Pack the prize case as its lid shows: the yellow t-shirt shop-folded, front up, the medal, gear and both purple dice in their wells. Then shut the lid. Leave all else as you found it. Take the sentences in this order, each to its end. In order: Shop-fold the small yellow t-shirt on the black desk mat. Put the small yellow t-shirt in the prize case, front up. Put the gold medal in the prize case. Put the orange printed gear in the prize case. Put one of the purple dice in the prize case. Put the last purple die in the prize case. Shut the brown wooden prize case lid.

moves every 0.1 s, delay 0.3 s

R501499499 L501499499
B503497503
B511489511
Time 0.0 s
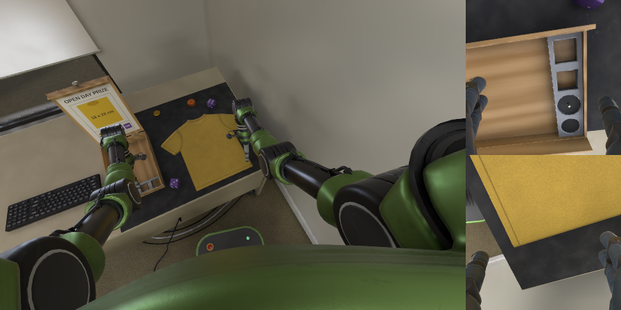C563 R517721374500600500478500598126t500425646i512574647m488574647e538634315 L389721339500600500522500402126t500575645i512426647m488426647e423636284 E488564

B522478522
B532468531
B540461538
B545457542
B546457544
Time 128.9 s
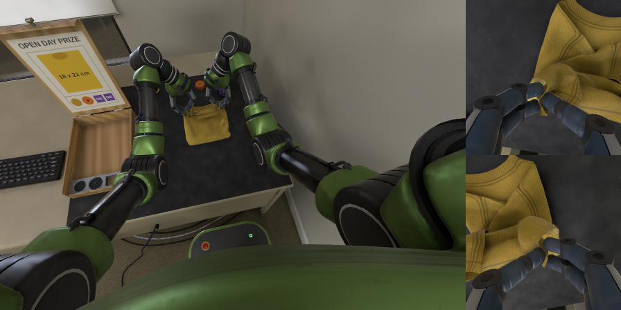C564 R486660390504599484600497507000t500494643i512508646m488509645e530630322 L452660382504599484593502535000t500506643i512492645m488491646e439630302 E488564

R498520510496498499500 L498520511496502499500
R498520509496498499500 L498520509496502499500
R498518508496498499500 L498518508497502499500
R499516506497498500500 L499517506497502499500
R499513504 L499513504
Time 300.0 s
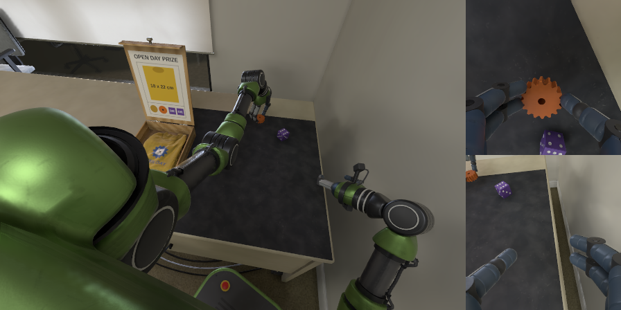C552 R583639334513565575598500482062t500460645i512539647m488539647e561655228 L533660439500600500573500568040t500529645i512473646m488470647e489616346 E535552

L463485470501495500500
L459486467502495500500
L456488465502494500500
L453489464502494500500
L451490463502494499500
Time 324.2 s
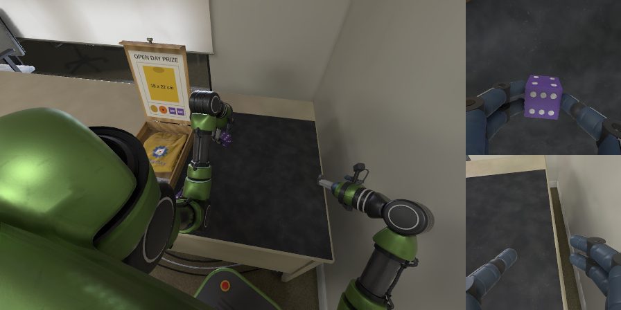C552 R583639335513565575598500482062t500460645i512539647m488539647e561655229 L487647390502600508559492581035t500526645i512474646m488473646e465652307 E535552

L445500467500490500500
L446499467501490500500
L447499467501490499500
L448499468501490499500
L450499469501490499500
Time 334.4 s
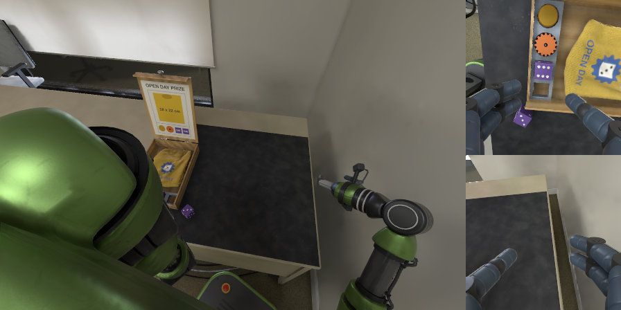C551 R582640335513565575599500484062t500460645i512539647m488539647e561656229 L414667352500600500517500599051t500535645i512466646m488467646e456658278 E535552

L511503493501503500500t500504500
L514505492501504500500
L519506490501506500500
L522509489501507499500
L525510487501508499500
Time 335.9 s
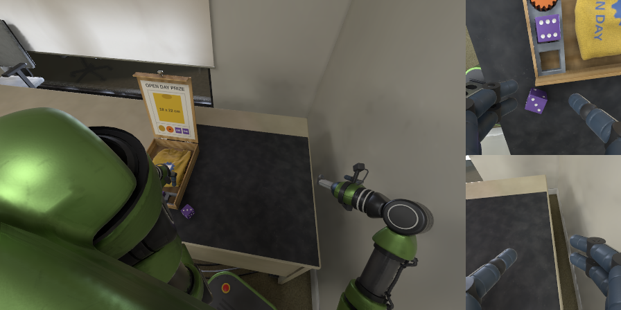C551 R582640335513565575599500484062t500460645i512539647m488539647e561656229 L436678342500600503541497591059t500539645i512463646m488462646e470657257 E535552

L520516488499510500500
L519516489499510500500
L517515489499509500500
L515513491499509500500
L512511492499507500500
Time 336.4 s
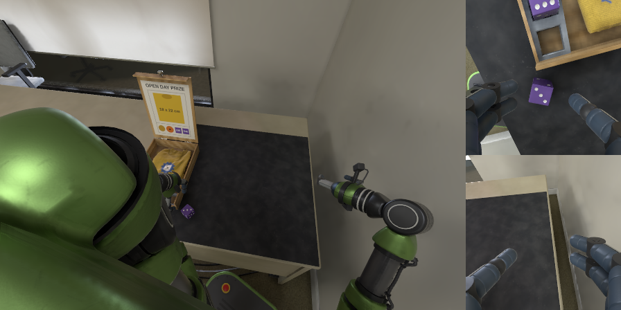C551 R582640335513565575599500484062t500460645i512539647m488539647e561656229 L444684337500600502553498585059t500539645i512463646m488462646e473655249 E535552

L509509494499506500500
L506507495
L504504496
hold
L501500498500501500500
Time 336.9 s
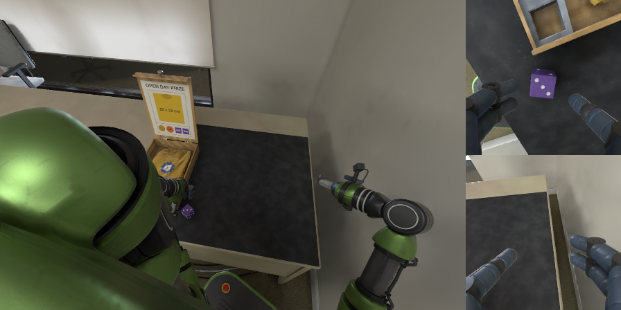C551 R582640335513565575599500484062t500460645i512539647m488539647e561656229 L448688335500600500561500580059t500539645i512463646m488462646e474654245 E535552

L500500499
hold
hold
hold
hold
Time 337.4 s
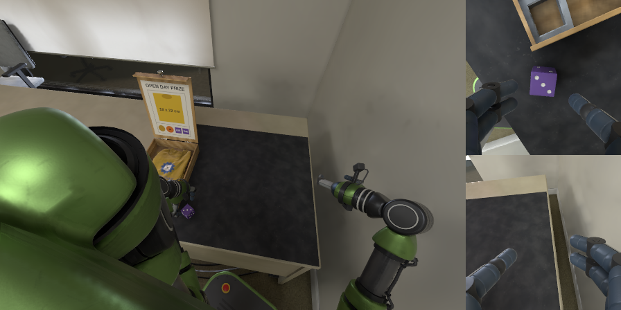C551 R582640335513565575599500484062t500460645i512539647m488539647e561656229 L449689334500600500562500579059t500539645i512463646m488462646e474653244 E535552

hold
L499500500
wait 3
L500501499
L500503499
L500506499
L500508499t500499500m500501500
L500510499
L500511499
L500512500500501500500t500496500i500503500m500503500
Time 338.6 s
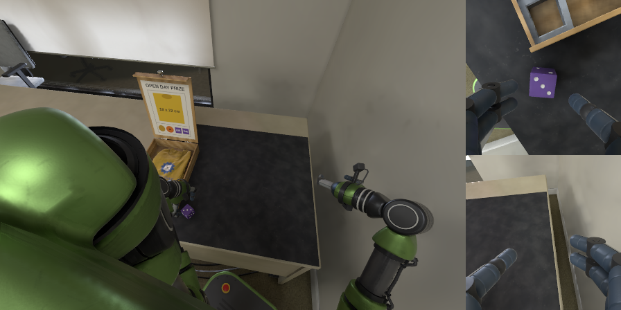C551 R582640335513565575599500484062t500460645i512539647m488539647e561656229 L449690335500600500562500579059t500539645i512463646m488462646e474653244 E535552

L499512500t500499500i500500501m500500501
L499513500i500501500m500501500
L499512499
L500512499i500501500
L500512499
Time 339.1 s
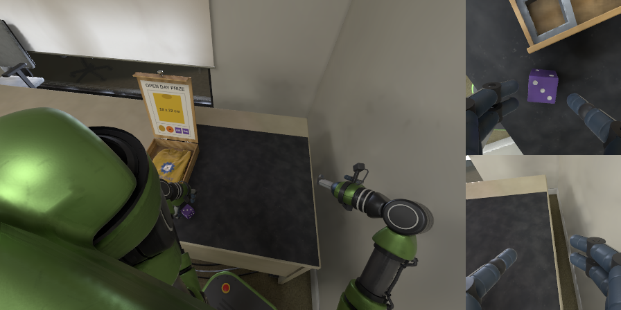C551 R582640335513565575599500484062t500460645i512539647m488539647e561656229 L449695335500600500562500578056t500537645i512463646m488464647e474653244 E535552

L500511499
L500510499t500499500m500501500
L500508499
hold
L499503500
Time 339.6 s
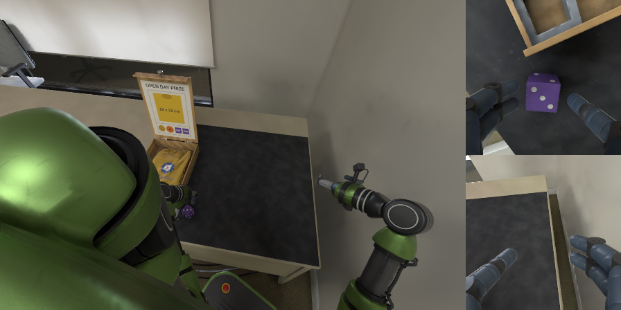C551 R582640335513565575599500484062t500460645i512539647m488539647e561656229 L449699335500600500562500578056t500537645i512464646m488464646e474653243 E535552

hold
hold
L500500499
hold
hold
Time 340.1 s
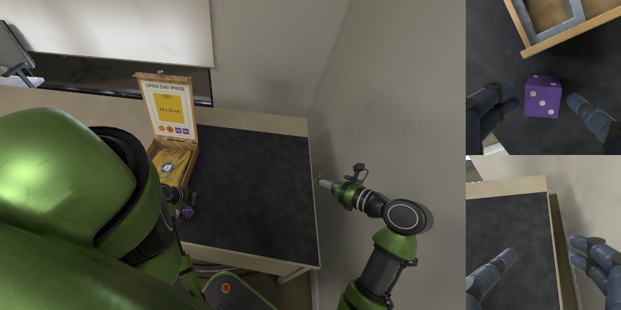C551 R582640335513565575599500484062t500460645i512539647m488539647e561656229 L449701335500600500562500578055t500536645i512464646m488465646e474653243 E535552

hold
Lt500496500i500504500m500504500
Lt500488500i500512500m500512500
Lt500488500
Lt500499500i500501500m500501500
Lt500496499i500503499m500503499
Lt500491497i500506498m500506498
Lt500486496i500511498m500511498
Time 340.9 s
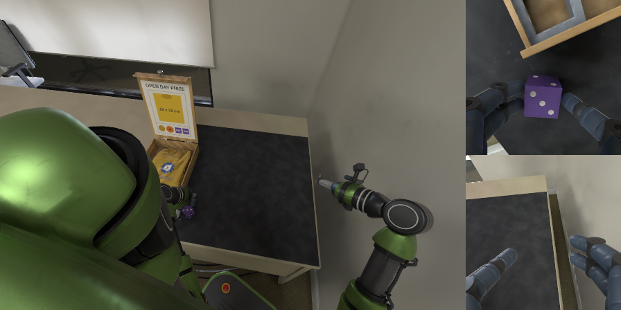C551 R582640335513565575599500484062t500460645i512539647m488539647e561656229 L449701335500600500562500578038t500528645i512472646m488473646e475653243 E535552

hold
Li500510498m500510498
hold
hold
hold
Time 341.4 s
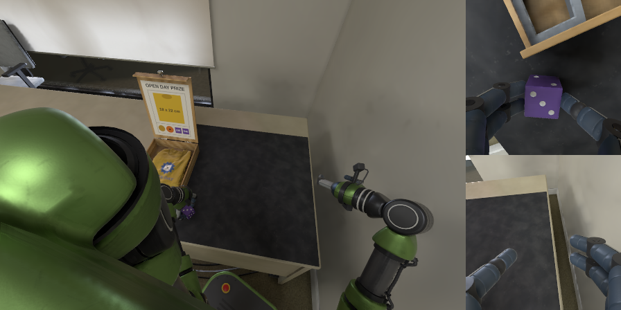C551 R582640335513565575599500484062t500460645i512539647m488539647e561656229 L449701335500600500562500578035t500526645i512473646m488474646e475653243 E535552

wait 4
L499497499
L499495499
L499492499500499500500
L500489500
L500486500500498500500
L500483499
L499482499500498499500
L499480499
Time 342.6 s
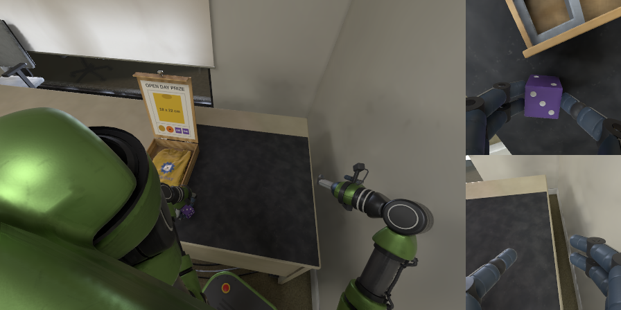C551 R582640335513565575599500484062t500460645i512539647m488539647e561656229 L449699334500600500562500579035t500526645i512473646m488474646e475653243 E535552

L499480500500498500500
L499480500500498500500
L499482500500497500500
L499482499500497500500
L498483500501495500500
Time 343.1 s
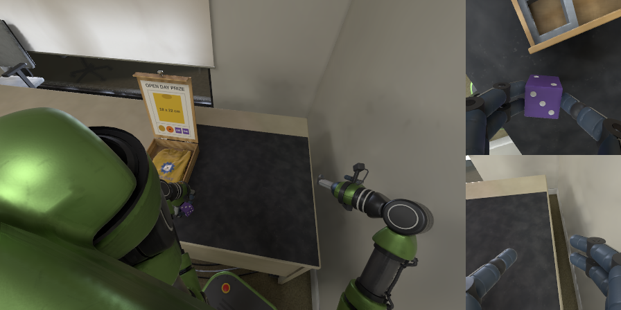C551 R582640335513565575599500484062t500460645i512539647m488539647e561656229 L449693335501600500560500580035t500526645i512473646m488474646e474653244 E535552

L496482501501493500500
L494483503502492499500
L491484505502491499500
L489486506502491499500
L488489507502490500500
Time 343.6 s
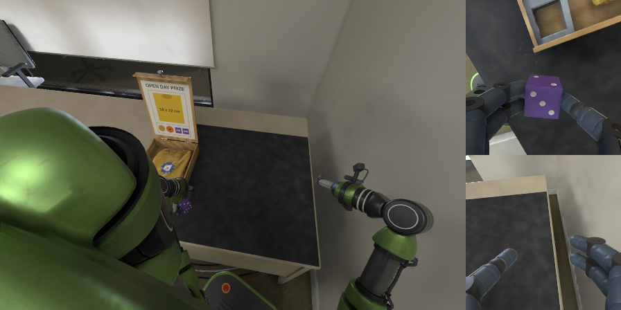C551 R582640335513565575599500484062t500460645i512539647m488539647e561656229 L448686335500600501556499583035t500526645i512473646m488474646e474654245 E535552

L486493509501490500500
L485496510500490500500
L483498511500490500500
L481499512500490500500
L479500513500490500500
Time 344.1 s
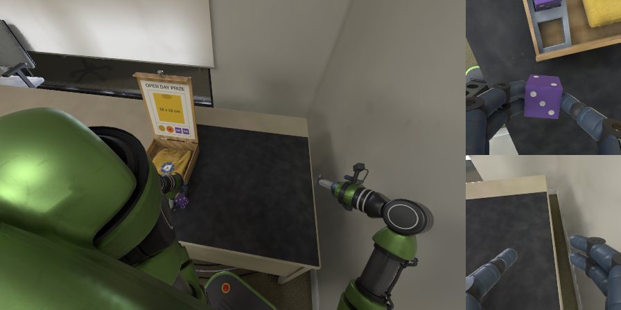C551 R582640335513565575599500484062t500460645i512539647m488539647e561656229 L444681338501600503544497590035t500526645i512473646m488474646e473655249 E535552

L478500514499490500500
L479500514499490500500
L481500512499491500500
L484500510499492500500
L487501509500493500500
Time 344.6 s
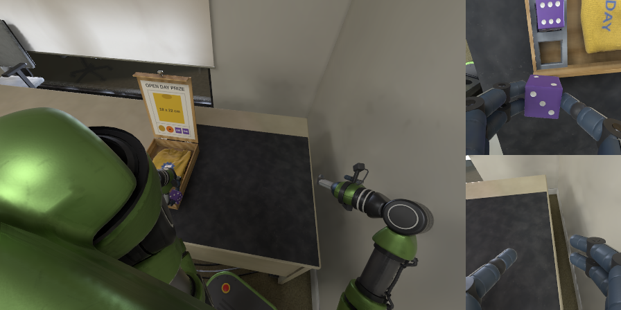C551 R582640335513565575599500484062t500460645i512539647m488539647e561656229 L437681343501600502532497595035t500526645i512473646m488474646e470657256 E535552

L489504507500494501500
L490507506500495501500
L492509505499496501500
L493510505499496500500
L495510503
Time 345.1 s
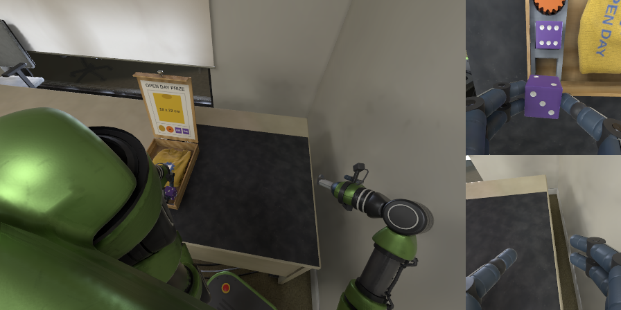C551 R582640335513565575599500484062t500460645i512539647m488539647e561656229 L431682347500600501522499597035t500526645i512473646m488474646e468658260 E535552

L496510502500497500500
L498508501500498500500
L499506500
L500503500500499500500
hold
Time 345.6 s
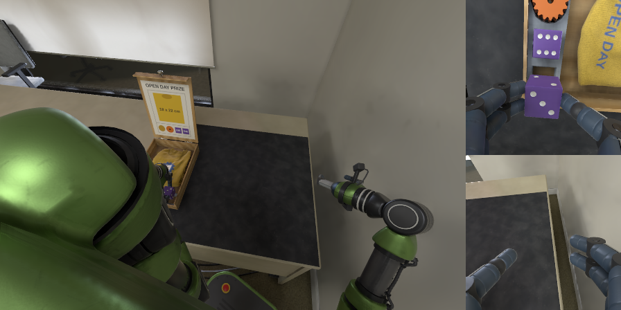C551 R582640335513565575599500484062t500460645i512539647m488539647e561656229 L429686349500600500518500598035t500526645i512473646m488474646e468658261 E535552

Lt500490498m500511497
hold
hold
L500500499
L500501499
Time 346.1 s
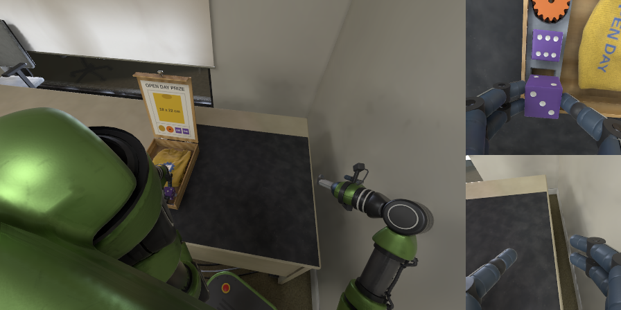C551 R582640335513565575599500484062t500460645i512539647m488539647e561656229 L429687349500600500517500599035t500526645i512474646m488474646e468658261 E535552

L500504499
L500505499
L500507498
L500508498500501500500
L500508499
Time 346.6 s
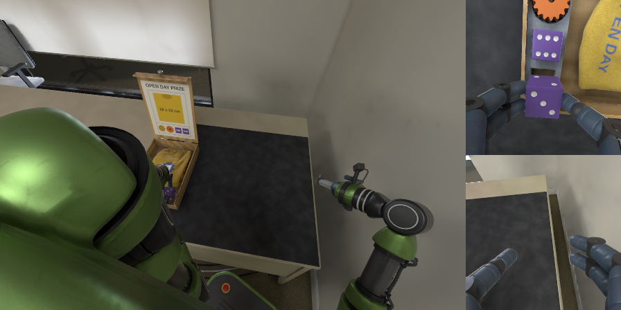C551 R582640335513565575599500484062t500460645i512539647m488539647e561656229 L429688349500600500517500599035t500526645i512474646m488474646e468658261 E535552

L500509499
L500509499
L500509499
L500508499
L500506499
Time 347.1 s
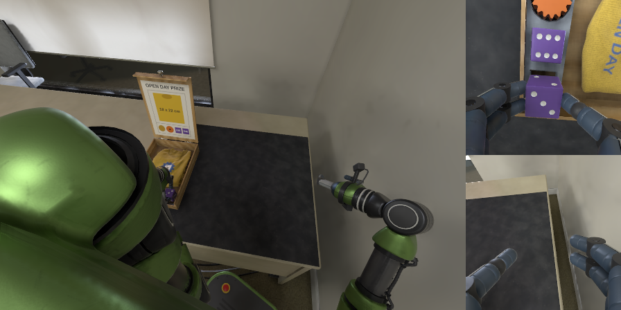C551 R582640335513565575599500484062t500460645i512539647m488539647e561656229 L429692349500600500517500598035t500526645i512474646m488474646e468658260 E535552

L500504499
hold
hold
hold
hold
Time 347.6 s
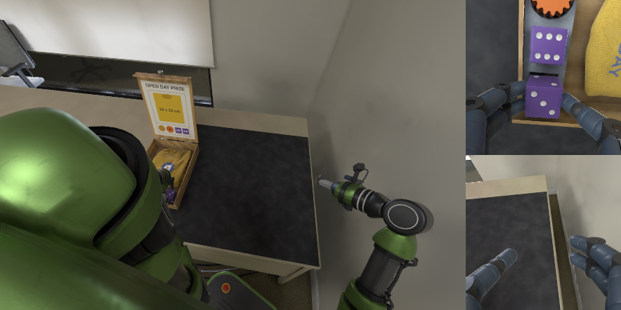C551 R582640335513565575599500484062t500460645i512539647m488539647e561656229 L429695349500600500517500598035t500526645i512474646m488474646e469657259 E535552

L500500499
L500502499
L500503499
L500504499
L500504499
L500504499
L500503499
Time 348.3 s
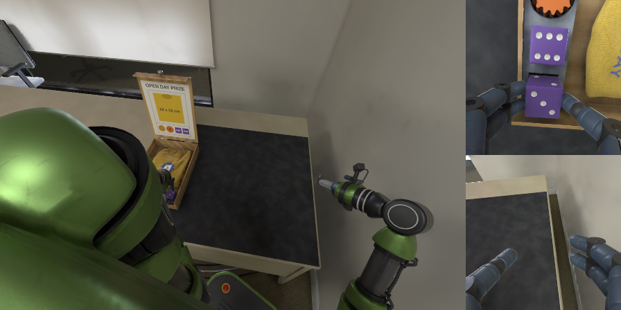C551 R582640335513565575599500484062t500460645i512539647m488539647e561656229 L429696349500600500517500598035t500526645i512474646m488474646e469657259 E535552

L500503499
L500503499
L500504499
L500504499
L500504499
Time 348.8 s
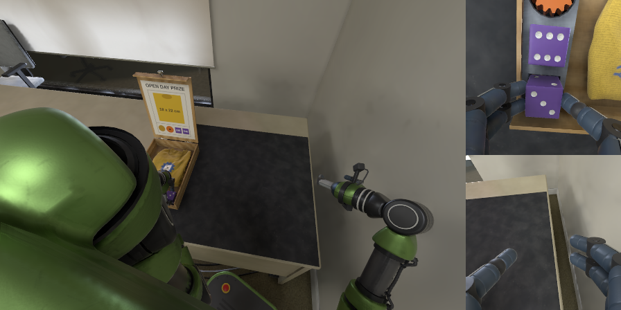C551 R582640335513565575599500484062t500460645i512539647m488539647e561656229 L429697349500600500517500598035t500526645i512474646m488474646e469657259 E535552

L500503499
L500503499
L500504499
L500504499
L499504499
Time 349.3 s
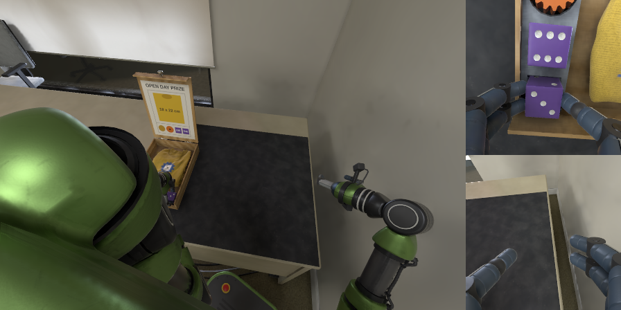C551 R582640335513565575599500484062t500460645i512539647m488539647e561656229 L429699349500600500517500598035t500526645i512474646m488474646e469657258 E535552

L499503499
hold
L500499499
hold
hold
hold
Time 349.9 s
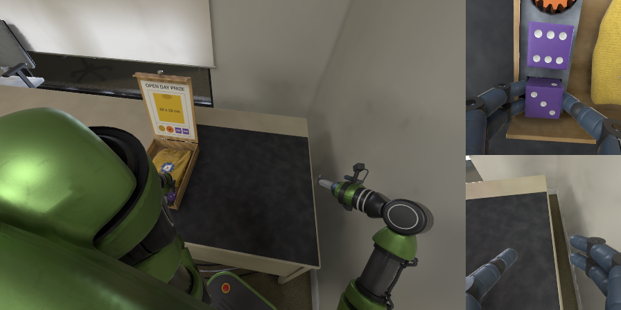C551 R582640335513565575599500484062t500460645i512539647m488539647e561656229 L429700349500600500517500598035t500527645i512474646m488475646e469657258 E535552

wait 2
L499499500500499501500t500490497i500508498m500508498
Lt500496499i500503499m500503499
Lt500501500i500499500m500499500
L500498499500500500500
L500497499t500502500i500498500m500498500
L500496499t500503500i500497500m500497500
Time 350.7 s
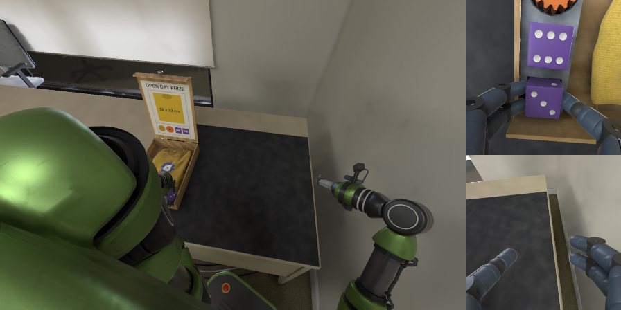C551 R582640335513565575599500484062t500460645i512539647m488539647e561656229 L429700349500600500517500599036t500527645i512474646m488474646e469657258 E535552

L500495499t500505500i500495500m500495500
L500494499t500505500
Lm500497500
hold
hold
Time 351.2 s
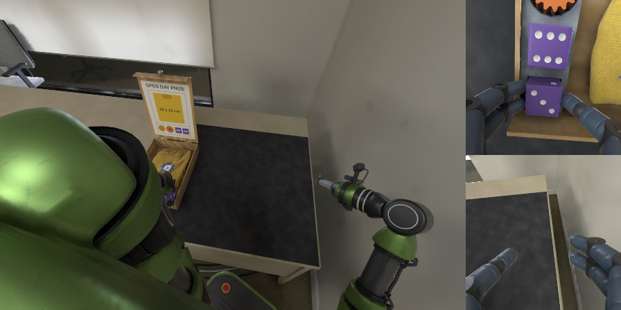C551 R582640335513565575599500484062t500460645i512539647m488539647e561656229 L429699349500600500517500599044t500532645i512470646m488470646e469657258 E535552

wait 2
R500496499e500497500 L500496499e500497500
R500491499e500492500 L500491499e500492500
R500484499e500485500 L500484499e500485500
R500477499e500478501 L500477499e500478500
R500470499e501473502 L500470499e499474501
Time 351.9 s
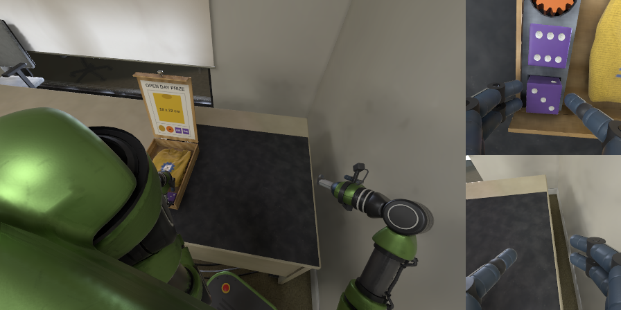C551 R582640335513565575599500484062t500460645i512539647m488539647e561656229 L429698349500600500517500599049t500534645i512468646m488468646e469657258 E535552

R500465499e502470503 L500465499e499472501
R500466499e501470503 L500466499e499471501
R499468499e501470501 L500468499e499471501
R499470498e500471500 L500470499e500471501
R499469498e500471500 L499470499e500471501
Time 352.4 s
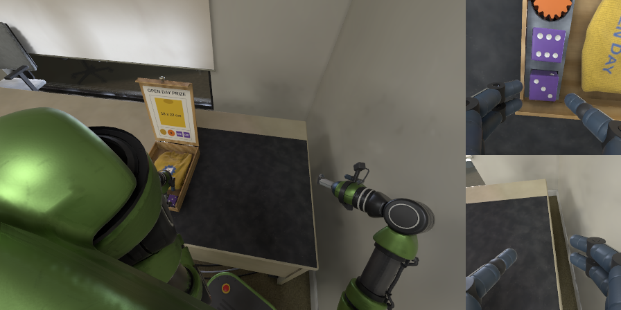C551 R582635337514565575598500482062t500460645i512539647m488539647e560652231 L429692352500600500518500598049t500534645i512468646m488468646e468653261 E535552

R500471498e500471500 L499471499e500471500
R500470499e500471500 L499470499e500471500
R500470499e500470501 L500470499e500471500
R500471499e500471500 L500471499e500471500
R500471499e500471500 L500471499e500471500
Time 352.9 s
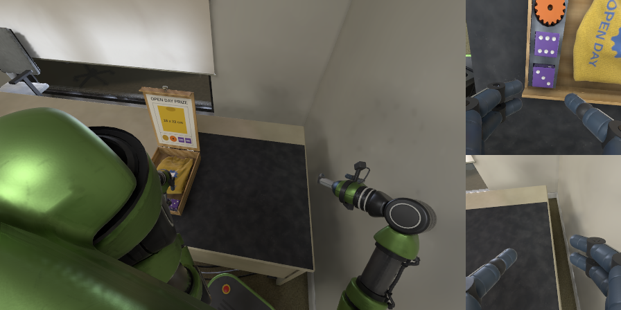C552 R584635333513565575599500483062t500460645i512539647m488539647e563652228 L431693348500600500518500598049t500534645i512468646m488468646e471653258 E535552

R500471499e500471500 L500471499e500471500
R500471499e500471500 L500471499e500471500
R500471499e500471500 L500471499e500471500
R500471499e500471500 L500471499e500471500
R500470498e500471500 L500471499e500471500
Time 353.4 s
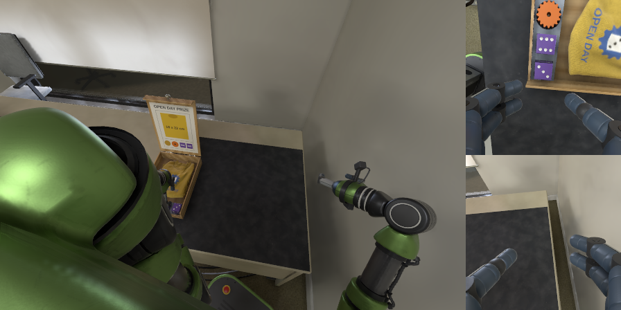C552 R585636338513565575599500483062t500460645i512539647m488539647e564653233 L433694353500600500518500598049t500534645i512468646m488468646e472654262 E535552

R499470498e500471500 L500471499e500471500
R499473498e499471498 L500473499e500471500
R499479499e498474496 L500479499e501472499
R500486499e498481497 L500486499e500480499
hold
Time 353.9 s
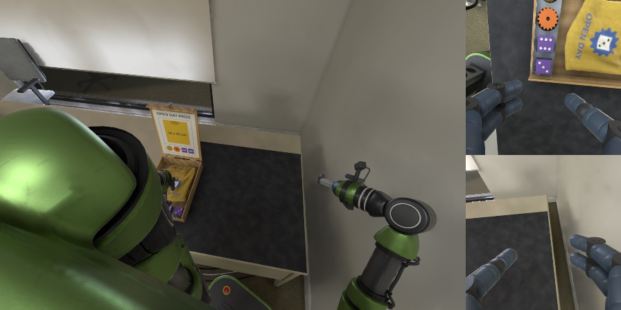C552 R586638337513565575599500483062t500460645i512539647m488539647e566656232 L434696350500600500517500599049t500534645i512468646m488468646e473657260 E535552

hold
hold
hold
hold
L501498499 B500501501
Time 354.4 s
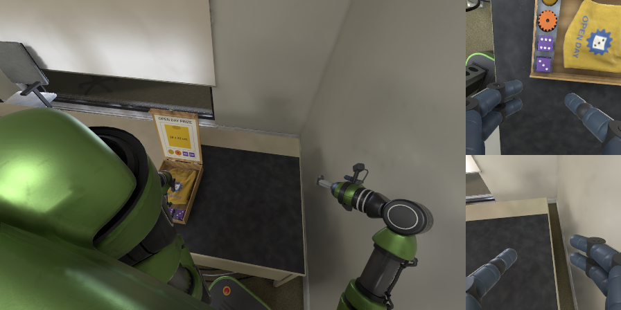C551 R584639336513565575598500483062t500460645i512539647m488539647e562655230 L431697351500600500518500598049t500534645i512468646m488468646e471656260 E535552

L504499500 B500501503
L508499501500501500500 B499502506
L512499502500502500500 B499503509
L516499502500503500500 B499505511
L519499503500503500500 B499505513
L522500504500504500500 B499506515
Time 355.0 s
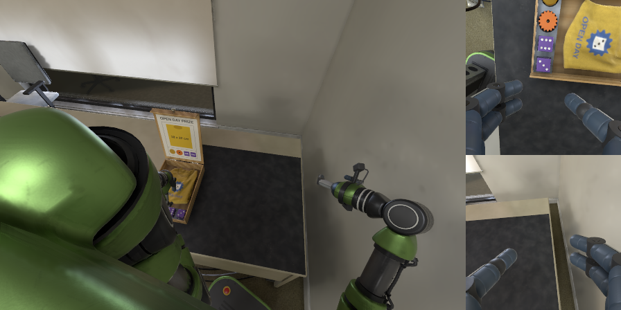C551 R583639336513565575599500483062t500460645i512539647m488539647e562655230 L432697351500600500518500598049t500534645i512468646m488468646e470656260 E535552

L526500504500504500500 B498507517
L529499504500505500500 B498508519
L532499504500505499500 B498508521
L534499504501506499500 B498508522
L537500504501506499500 B498509523
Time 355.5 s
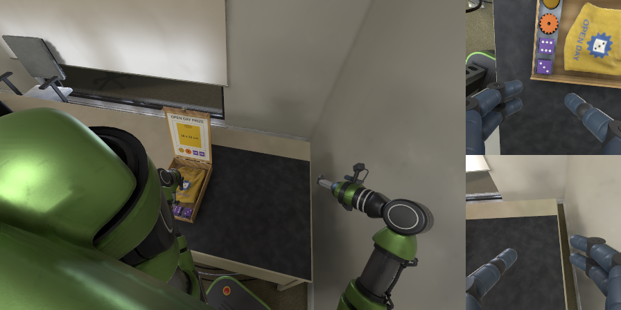C552 R580641335512565575599500484062t500460645i512539647m488539647e560657228 L438698350499600499522501598049t500534645i512468646m488468646e467657254 E535552

L538500503500506500500 B498510524
L540499503500506500500 B498510525
L540499502500506500500 B497510525
L541499502500507499500 B497510525
L541499500500507499500 B497510525
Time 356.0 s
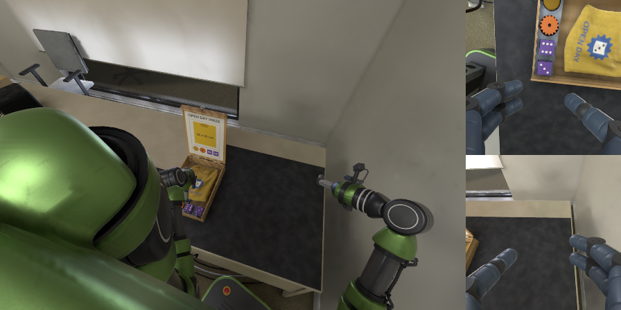C552 R581636337512565575599500484062t500460645i512539647m488539647e561652229 L451694353499600500529500596049t500534645i512468646m488468646e466653254 E535552

L541499500500507499500 B498509525
L541499499500506500500 B498509524
L540499499501506500500 B498509524
L538499498501506500500 B498509523
L536499498500506499500 B498508521
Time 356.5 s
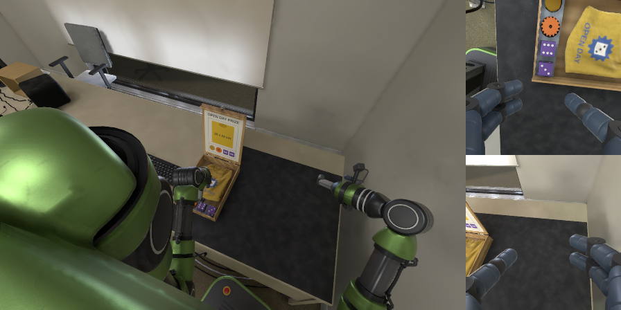C551 R583642336512565575599500484062t500460645i512539647m488539647e563658230 L470699354499600499537501593049t500534645i512468646m488468646e462658253 E535552

L533499497500505499500 B498508519
L531499497500505499500 B498507518
L528500496500504500500 B498507517
L525500497500504500500 B499506515
L522499497500503500500 B499505512
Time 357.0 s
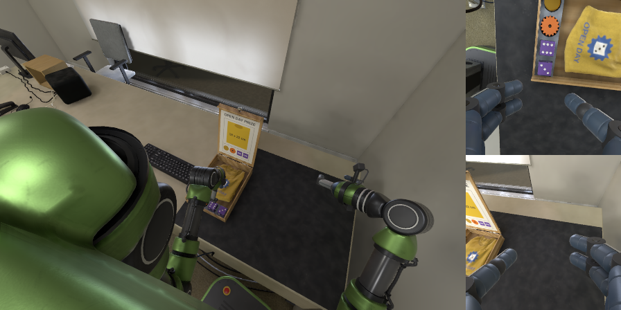C551 R582639333513565575599500483062t500460645i512539647m488539647e561655226 L482697352499600500545500589049t500534645i512468646m488468646e457656253 E535552

L518499497500503499500 B499503509
L514499497 B499503507
L510499497 B500502505
L506499498500501500500
hold
